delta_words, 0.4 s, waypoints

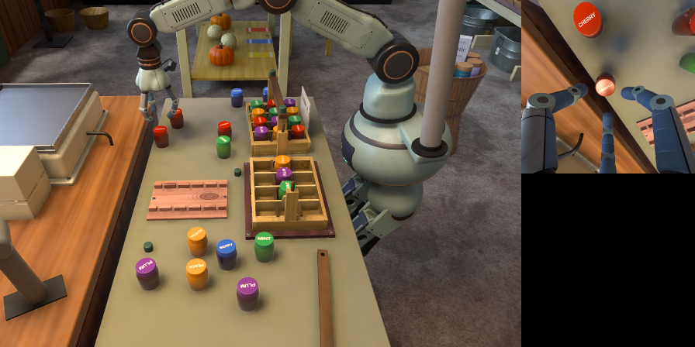R -292 604 1030, 1 100 0, 54 -1 -84, 52, tips 0 -42 146, 26 15 147, -26 15 146. Base. Camera 715, 1 63 78, 100 -1 0

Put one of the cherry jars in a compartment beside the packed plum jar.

R left 5 down 27 away 2 cw 5t500500500i500500500m500500500
